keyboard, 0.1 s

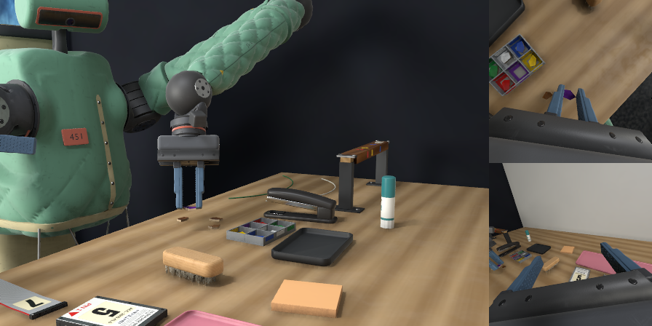R -274 57 571, 100 9 -2, 0 -17 -98, 110. L -102 202 901, 2 93 -36, -100 0 -6, 24. Camera 258, 0 14 99, 100 1 0

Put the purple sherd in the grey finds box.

L> d22 r2 s2 q1 x3
